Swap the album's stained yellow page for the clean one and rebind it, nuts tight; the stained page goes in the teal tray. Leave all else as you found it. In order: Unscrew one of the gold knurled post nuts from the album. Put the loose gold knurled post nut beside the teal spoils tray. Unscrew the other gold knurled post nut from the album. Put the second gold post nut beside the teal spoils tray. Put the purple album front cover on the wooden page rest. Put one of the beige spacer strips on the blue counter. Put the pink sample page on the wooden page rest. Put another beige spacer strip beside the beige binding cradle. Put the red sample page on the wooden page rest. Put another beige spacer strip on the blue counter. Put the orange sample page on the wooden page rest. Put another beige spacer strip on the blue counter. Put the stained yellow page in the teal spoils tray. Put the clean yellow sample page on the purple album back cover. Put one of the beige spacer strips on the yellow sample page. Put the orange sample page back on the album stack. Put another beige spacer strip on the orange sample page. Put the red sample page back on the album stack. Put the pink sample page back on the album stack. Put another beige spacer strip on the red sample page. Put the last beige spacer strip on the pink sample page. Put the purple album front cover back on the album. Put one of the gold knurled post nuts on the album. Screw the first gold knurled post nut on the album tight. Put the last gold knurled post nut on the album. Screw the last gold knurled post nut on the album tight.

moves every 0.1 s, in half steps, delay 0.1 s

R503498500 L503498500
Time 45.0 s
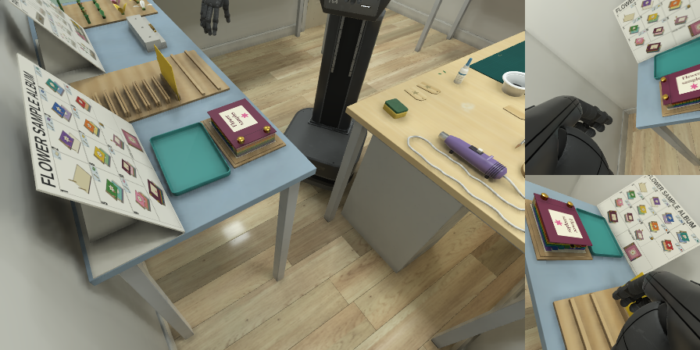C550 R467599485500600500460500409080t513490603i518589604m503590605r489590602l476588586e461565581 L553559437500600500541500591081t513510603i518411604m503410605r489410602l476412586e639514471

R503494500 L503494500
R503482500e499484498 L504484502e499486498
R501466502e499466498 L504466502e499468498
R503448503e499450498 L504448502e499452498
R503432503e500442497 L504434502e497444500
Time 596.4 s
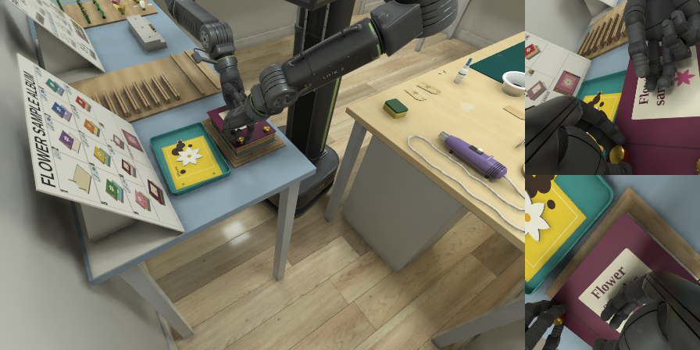C550 R486620406549521416489598518018t513524604i520555605m506554605r492534556l482533550e432582503 L487627385501600499597499478016t512475605i521446606m505446606r492466555l482467550e571546387

Lt500499500i499507500m500506500
Lt501500499i500507499m500501499e506502500
Rm500508501 L501502504t502489497i499504498m499504498
L502504506t503480494i498507497m499508496r500500498l500500498e507518499
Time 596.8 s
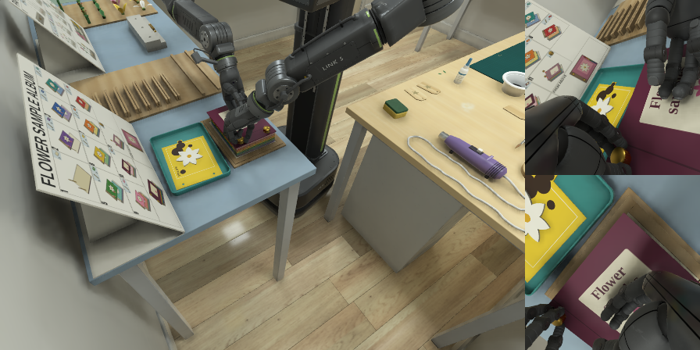C550 R486621406549521416489598518017t513524604i520555605m505554605r492534556l482533550e432582503 L487627385500600501600500493012t512475605i521451606m505449606r492466555l482467550e571542388

L502506506500506500500t504473490i497510496m499512495e510526499
L501506504499524498500i498511496r500500498l501500498e510538502
Rm500508501 L501504504500542500500t504476490i498512495m500512494r500500498l501499498
L500504503500556500500r500500498
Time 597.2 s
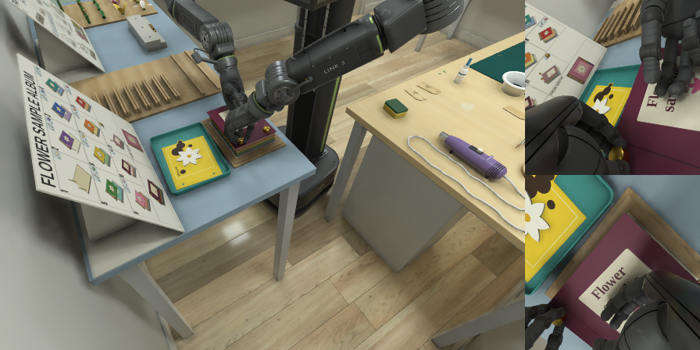C550 R486621406549521416489598518018t513524604i520555605m505554605r492534556l482533550e432582503 L487627385500600500599500487009t512472605i520451606m504450606r492466553l482467548e573544388

L501504504501562502500t502476490m500511495r500500498l500500498
L501504504501564502500
L501504504501566502500t499476490r500500498l500500498
L501504504501566502500
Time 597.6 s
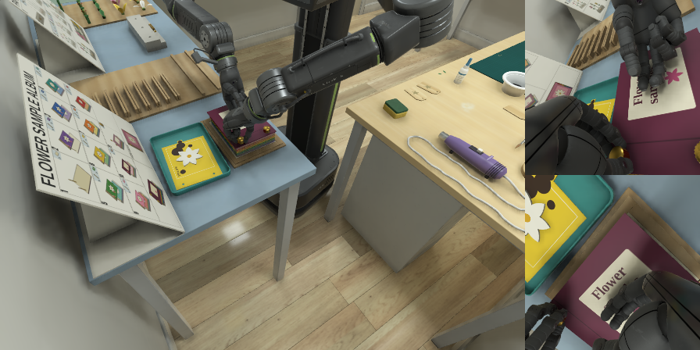C550 R486620406549521416489598518018t513524604i520555605m505554605r492534556l482533550e432582503 L487627385500600500588500452008t516472605i520450605m505451605r492466551l482467545e571552388

L500504503500566500500t496477490m500510495r500500498l500499498
Rm500509501 L500502503500564500500
L500504503500564500500t493478491r500499498e448512500
L500504503500564500500
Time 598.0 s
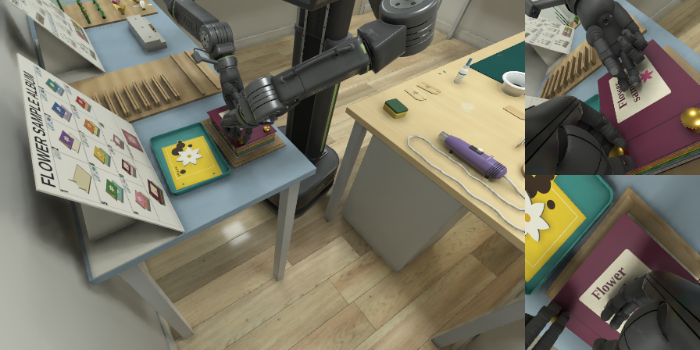C550 R486620406549521416489598518018t513524604i520555605m505554605r492534556l482533550e432582503 L487627385500600500566500425007t518471605i520451605m504451605r492466548l482466543e565556388

L501504502500564500500t491478490l500499499
L500504500500564500500e434504503
L500502500500566500500t490478490r499499499
L498504501500566500500
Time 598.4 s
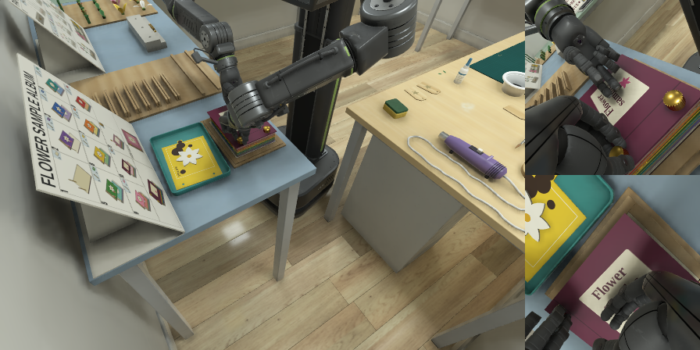C550 R486620406549521416489598518018t513524604i520555605m505554605r492534556l482533550e432582503 L487627385500600500541500409007t517471605i520450605m504452605r492465547l482465543e558556388

L501502502500558500500t495486496i499507498m500505498e441500508
Rm501509501 L501502502500540500500t499498500i500502500m500500499r501501500
Lt500501500i501500500m500498500
Lt499502500i500499500m500497500
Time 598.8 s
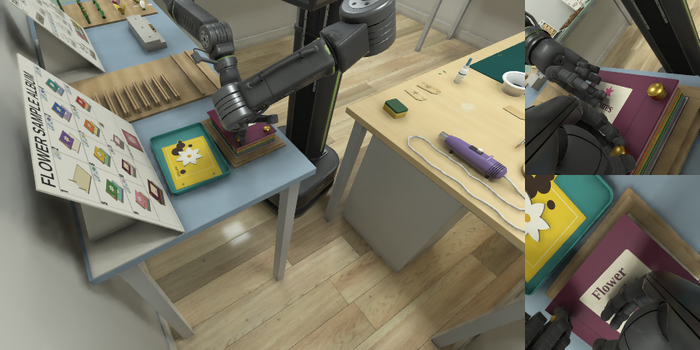C550 R486620406549521416489598518018t513524604i520555605m505554605r492534556l482533550e432582503 L487627385500600501514501401008t520471605i520449606m504453605r492465547l482465542e550556389

Lt498502499i500498499m500496500
Lt498503500i500497500m500497500
Lt497508500i500492500m500492500r500500503l500501502
Lt495510500i500491500m501491500r499501503l500502504
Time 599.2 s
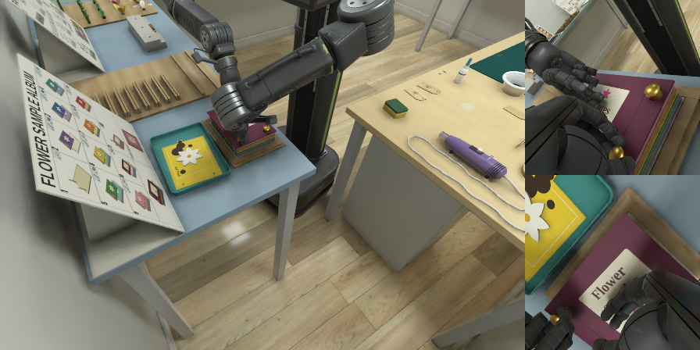C550 R486620406549521416489598518018t513524604i520555605m505554605r492534556l482533550e432582503 L487627385500600501511501401013t518474604i520448605m504448605r492465547l482465542e549556389

Lt495506500i500491500m501491500r499501506l500501503
Lt497501500i500493500m502494500l501501505
hold
Lr500500502
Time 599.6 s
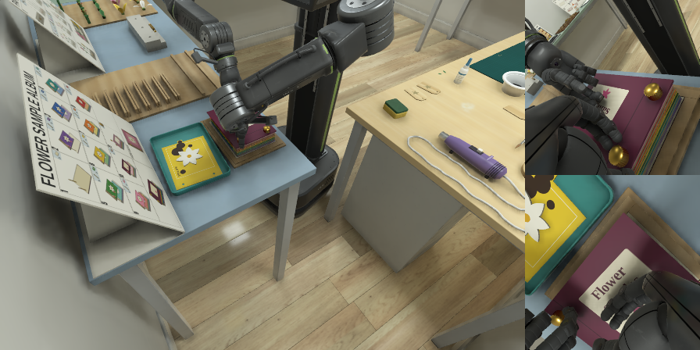C550 R486620406549521416489598518018t513524604i520555605m505554605r492534556l482533550e432582503 L487627385500600501511501401029t513481605i519440605m505439604r491466553l482467548e549556389

Li501498501m501499501
Lm501500501r500500501l500500501
Li501499501r500500501
Li500500501m500501501
Lm499501501
Lm499501501
Li500500501m499501501
Rm500509500 Lm499502500
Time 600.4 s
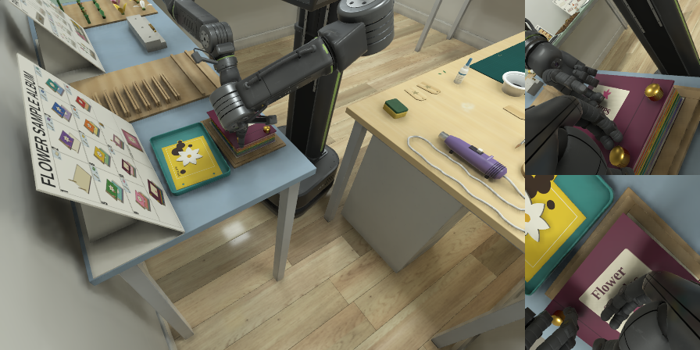C550 R486620406549521416489598518018t513524604i520555605m506555605r492534556l482533550e432582503 L487627385500600501511501401027t513480605i520440606m506440606r492466555l482467550e549556389

Li501500500
hold
L500504500497474500500i500501499
Rm500510502 L500502500497436500500
L500500500498404501500e582488488
L500500500500386500500
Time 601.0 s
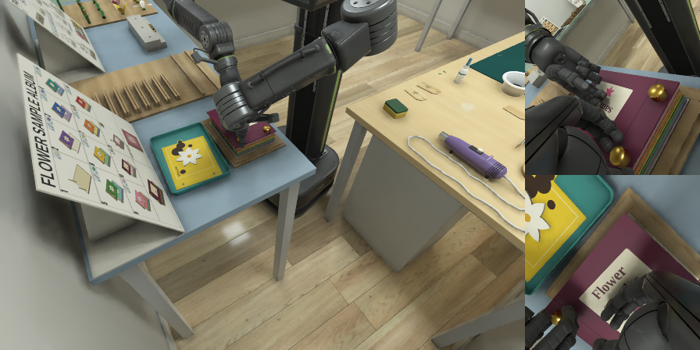C550 R486620406550521416489598518018t513524604i520555605m505554605r492534556l482533550e432582503 L487627385501600500529500404026t513480605i520441605m505442605r492466555l482467550e555555388

L500500500501378502500
L501500502500376500500t499499500i500501500m500501500e582466498
L500500503500380503500t499495500i500504500m500505500
L500500503500388503500
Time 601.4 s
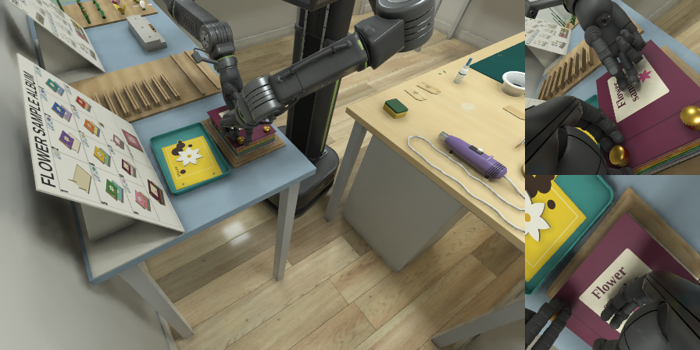C550 R486620406550521416489598518018t513524604i520555605m505555605r492534556l482533550e432582503 L487627385502600500576499435025t513480605i520442605m505442605r492466555l482467550e566552387

L498500504501406504500t500495500i500504500m500504500e523450502
L498500504501438504500t500495500i500503501m500504501
Rm500508501 Lt501500500i500503501m500504501e508490501
L498500504501486502500i500498500m500505500
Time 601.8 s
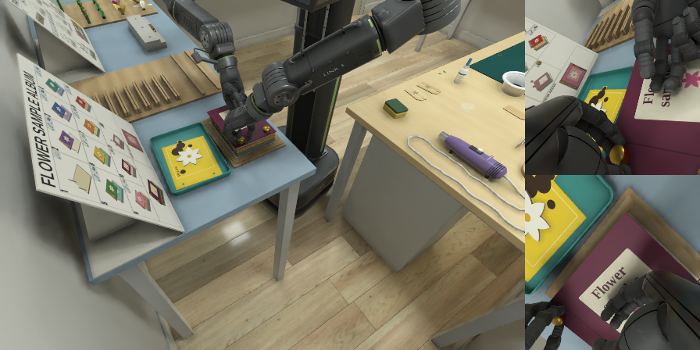C550 R486620406550521416489598518018t513524604i520555605m505555605r492534556l482533550e432582503 L487627385501600500599499486015t510476605i520448605m505448605r492466555l482467550e572544388

Lt503491498i499503499m500503499e507514499
L501502504t504481494i499507497m500506496r500500498l500500498
Re501504504 L503504503500506500500t504474490i498512496m500510494e508522501
L503504503500522500500t504474490i498511496m499512494r500500497l501500498e510530502
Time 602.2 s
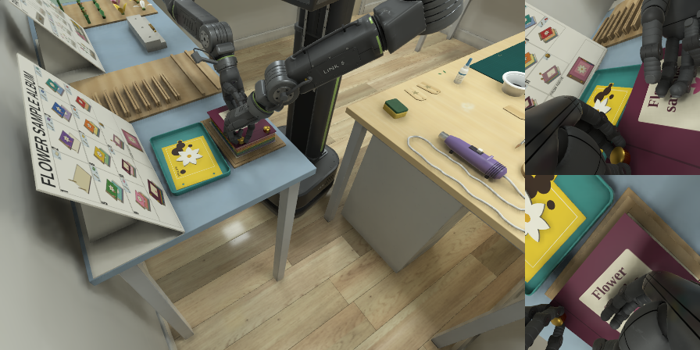C550 R486620406549521416489598518018t513524604i520555605m505555605r492534556l482533550e432582503 L487627385500600500600500490011t511474604i520449605m505450605r492466555l482467549e573545388

L501502502500540500500t504476490l501500498
L500502503501554502500r500500498
L500502503501560502500i498511496r500500498l500500498
L500502503501562502500r500500498l500500498
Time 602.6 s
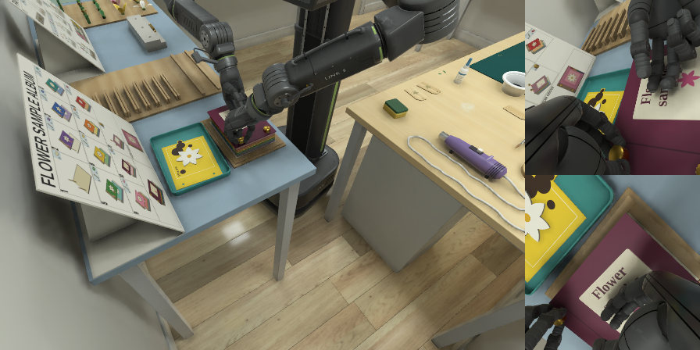C550 R486620406549521416489598518018t513524604i520555605m505555605r492534556l482533550e432582503 L487627385501600500597499474008t513471604i520450605m504451605r492467552l483467547e574550388

L500502503501562502500t500478491m501510495r500500498
Rm501508501 L500500503501562502500
L500502503500564500500t497478491m501509495r500499498l500499498e457518499
L501502504500564500500
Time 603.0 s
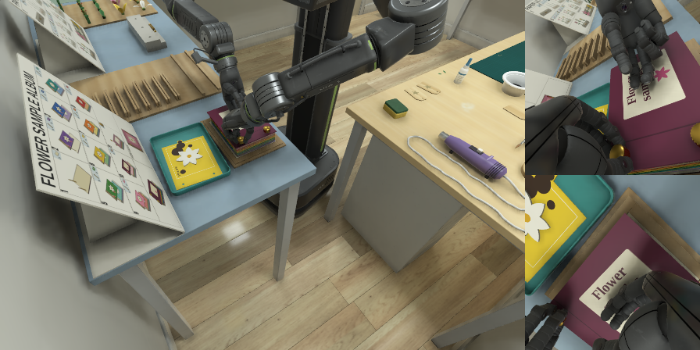C550 R486620406549522416489598518018t513524604i520555605m505555605r492534556l482533550e432582503 L487627385500600501580500440008t518471604i519449605m504453605r492467550l482467545e569555388

Rm501508501 L501500504498564501500t493478491
L502502506500564500500t491479491m500507496r500499499l500499499e446508501
L502502506500564500500
L502502506500564500500t491478490m500505497e437500504
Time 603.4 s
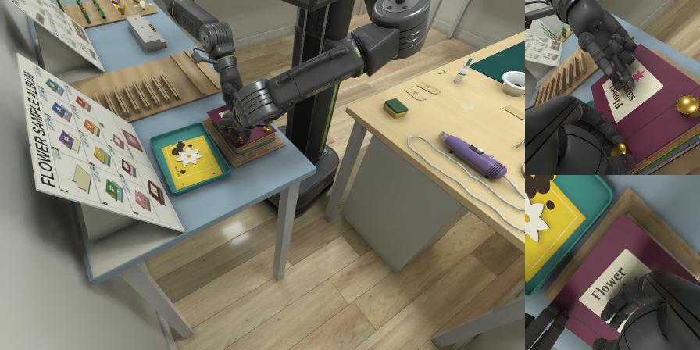C550 R486621406549522416489598519018t513524604i520555605m505554605r492534556l482533550e432582503 L487627385500600500559501419007t517471604i519447605m505454604r492466548l482466543e563557388

L504502505499564498500
L504502505499564498500m500501499r500499499
L507502502499558498500t504489496i500509497m500502499e441498508
L507502499500540500500t506506504i500501500m500502500r500500501
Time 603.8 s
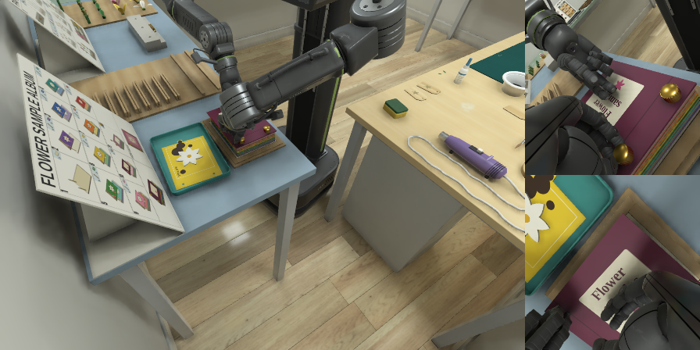C550 R486621406549521416489598518017t513524604i520555605m505554605r492534556l482533550e432582503 L486627385500600501528501404000t504460599i519449605m505455603r492465547l482465543e553557388

Lt506512505i499497501m500502499r500501501e471490503
Lt506511504i500496501m500501499
Lt506509502i500496500m500500498
Rm500508500 Lt505505501i500495500m500499499
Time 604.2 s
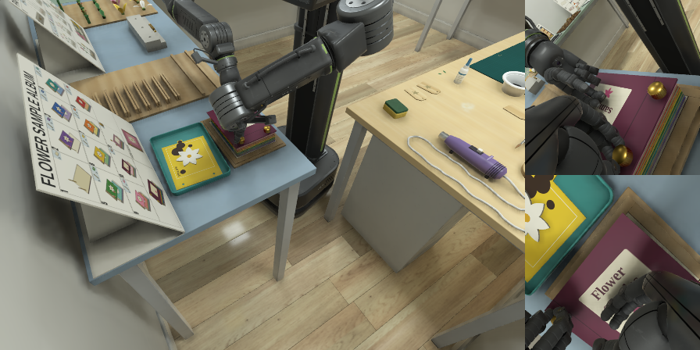C550 R486620406549521416489598518017t513524604i520555605m506554605r492534556l482533550e432582503 L486627385500600501512501401007t505470603i519448605m505454604r492465548l482465543e548555389

Lt505508501i500491500m500491500r500500502l500500501
Rm500509501 Lt506509501i501490500m500488501r500502502l500501504
Lt506510501i501490500m500488501r500501505
Lt504506500i501493500m500495501r500501503l500501502
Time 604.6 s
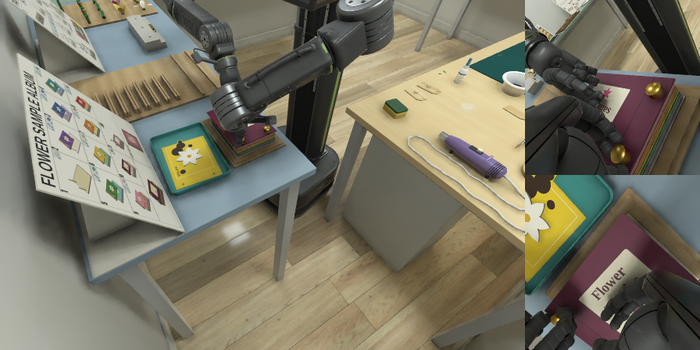C550 R486620406549521416489598518017t513524604i520555605m505554604r492534556l482533550e432582503 L487627385500600501511501401021t510477604i519441605m505446604r492466549l482466544e548555389

R495500507m500509501 L503488500t500501500i501494501m501500501r500500502l501501503
R493490514 L507470499499496498500t499502500i501493501m501497501r500500502
R485480529 L516454494499490498500t499507500i501490500m501490500
R478470545500500500500 L528442492498482501500t499513500i500490500m500486500l500500502
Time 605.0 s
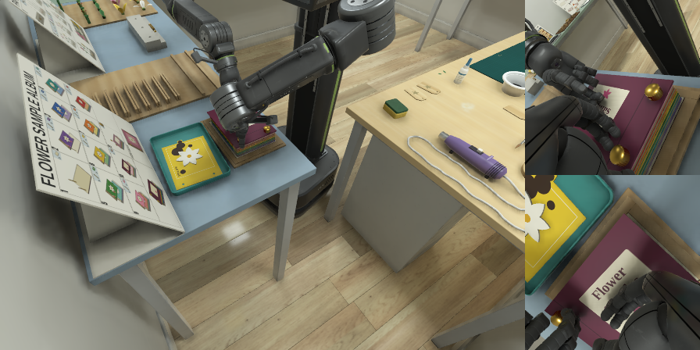C550 R486620407549521416489598518019t513524604i520555605m505558606r492534556l482533550e431581504 L488625385500600501512501401035t513483604i520431606m506439605r492467554l482467548e551554388

R471464564m500501500 L542440488498472501500t500516500i500488500m500484500r500500501
R467460578501502502500t500497500i500503500m500497500 L555438485500464500500t500517500i499487499m500484500
R466460587501504502500t500491500i500508500m500501499 L564440480500458500500t500517499i500489499m500484500r500499501
R466458592504506502500t500486500i500513500m500508499 L569440476502454499500e596468502
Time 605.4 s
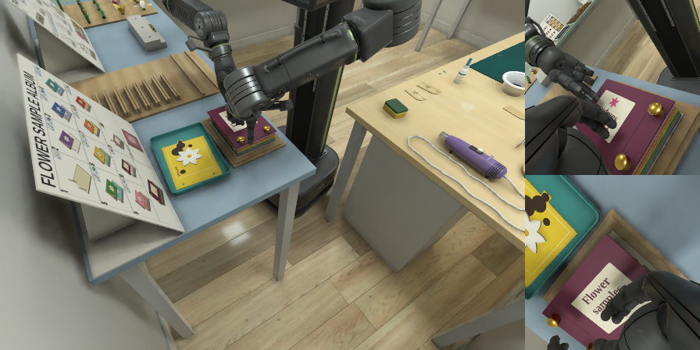C550 R481614417549522415489598519023t513523604i520556605m505561606r492534556l482533550e424579514 L494616382500600500528500404073t513502605i520415605m506419606r492467555l482467550e564549387

R467456594504508502500t500483500i500516500m500513500 L570440474502454499500
R470452597505510503500t500482500i500517500m500516500 L573440475502454499500
R472452597505510503500t500482500i500517500m500517500 L573440475500452500500
R475452597505512503500t500484499i500515499m500516500 L571440476500452500500
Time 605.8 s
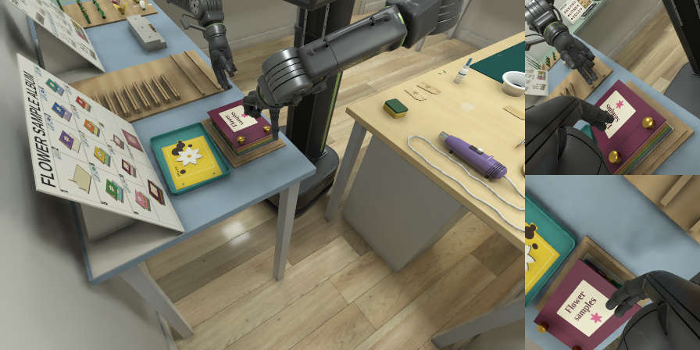C550 R475608431544525414488597522062t513502605i520577606m505576606r492534556l482533550e419574527 L506606378500600500551500414081t512510603i520411604m506411606r492466555l482467550e581544389

R481462577 L557454480500462500500
R489478549503506500500i500504499 L533472490
hold
hold
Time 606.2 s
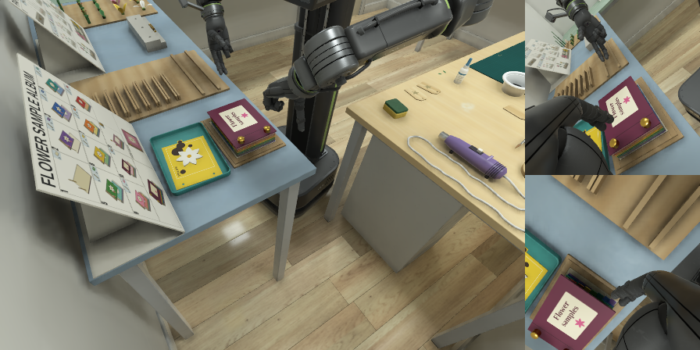C550 R472602442540527412488596524080t513490603i520589604m505589606r492534556l482533550e417571535 L514600375500600500567500425081t512510603i520411604m506411606r492466555l482467550e590543392

hold
R500498503
hold
hold
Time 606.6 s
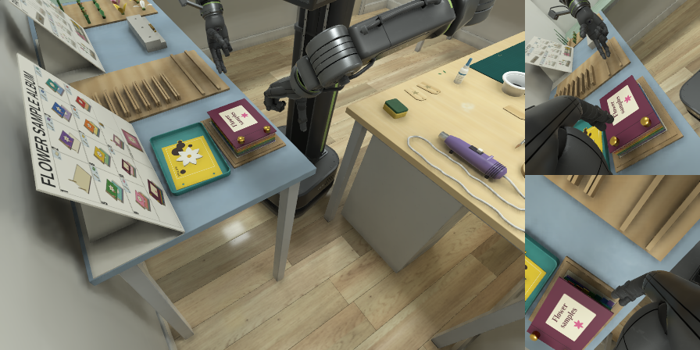C550 R472602443540527412489596525080t513490603i520589604m505590606r492534556l482533550e417571536 L514599374500600500567500426081t512510603i520411604m506411606r492466555l482467550e590543392

L503496503
hold
hold
hold
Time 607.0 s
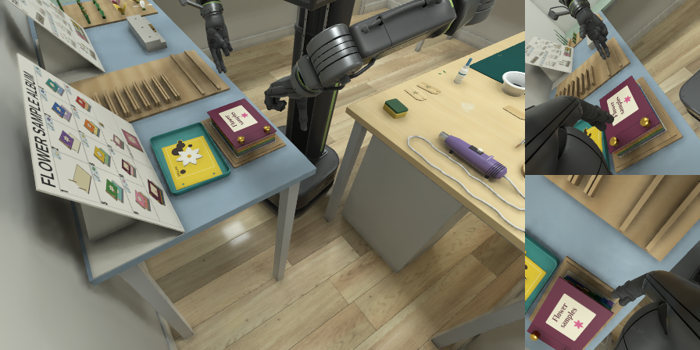C550 R472602443540527412489596525080t513490603i520589604m505590606r492534556l482533550e417571536 L514599374500600500567500426081t512510603i520411604m506411606r492466555l482467550e591543392

hold
hold
hold
hold
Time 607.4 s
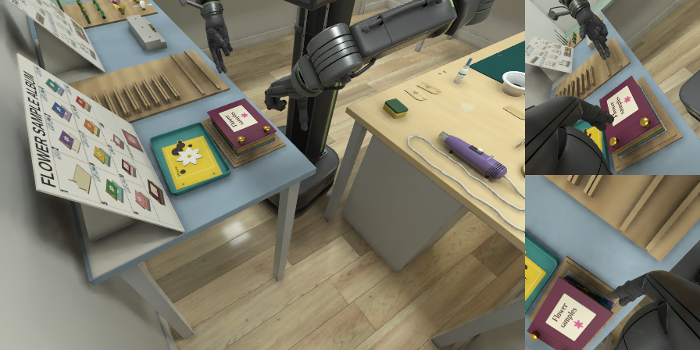C550 R472602443540527412489596525080t513490603i520589604m505590606r492534556l482533550e417571536 L514599375500600500567500426081t512510603i520411604m506411606r492466555l482467550e591543392

hold
hold
hold
hold
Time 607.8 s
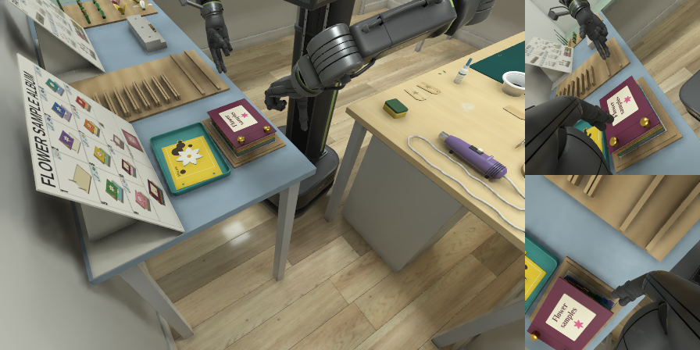C550 R472602443540527412489596525080t513490603i520589604m505590606r492534556l482533550e417571536 L514599375500600500567500426081t512510603i520411604m506411606r492466555l482467550e591543392

done
